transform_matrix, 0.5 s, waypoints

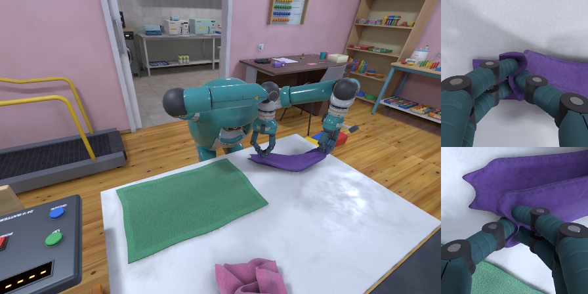R 468 -22 817, 4 3 -100, 67 74 5, 0, tips 0 -7 147, 12 5 147, -12 5 148. L 541 213 830, 2 -4 -100, 28 -96 4, 0, tips 0 7 146, 12 -5 147, -12 -5 147. Base. Camera 1036 -423 1279, -77 31 -55, 35 94 3
right matrix: -0.738 0.673 0.036 0.468 0.674 0.738 0.034 -0.022 -0.004 0.049 -0.999 0.817; gripper: 0.000; thumb: 0.000 -0.007 0.147; index: 0.012 0.005 0.147; middle: -0.012 0.005 0.148
left matrix: 0.960 0.280 0.023 0.541 0.280 -0.959 -0.036 0.213 0.012 0.041 -0.999 0.830; gripper: 0.000; thumb: 0.000 0.007 0.146; index: 0.012 -0.005 0.147; middle: -0.012 -0.005 0.147
base: 0.000 0.000 0.000

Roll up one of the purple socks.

right matrix: -0.739 0.674 0.029 0.444 0.674 0.738 0.028 -0.016 -0.003 0.041 -0.999 0.789; thumb: 0.000 0.012 0.136; index: 0.012 -0.008 0.140; middle: -0.012 -0.011 0.140
left matrix: 0.959 0.283 0.017 0.502 0.284 -0.958 -0.037 0.222 0.005 0.041 -0.999 0.789; thumb: 0.000 -0.010 0.136; index: 0.012 0.010 0.140; middle: -0.012 0.008 0.140
